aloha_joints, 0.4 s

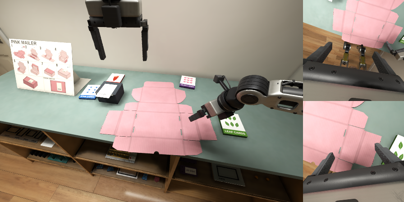R joints 86 59 -100 116 69 -56 34, 463 -188 914, 37 24 -90, 49 -87 -3, 110. L joints 123 26 -101 84 119 -97 57, 454 104 1156, 0 0 -100, 0 -100 0, 110. Torso joints 420. Base. Head 3 44. Camera 122 5 1297, 72 4 -69, 6 -100 0
[2.144, 0.450, -1.765, 1.467, 2.074, -1.691, 0.997, 1.00, 1.503, 1.030, -1.743, 2.030, 1.202, -0.974, 0.599, 1.00, 0.420, 0.000, 0.000, 0.000, 0.061, 0.759]

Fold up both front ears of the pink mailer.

[2.144, 0.450, -1.765, 1.469, 2.074, -1.690, 0.998, 1.00, 1.447, 0.984, -1.657, 2.043, 1.333, -1.290, 0.916, 1.00, 0.420, 0.000, 0.000, 0.000, 0.061, 0.759]
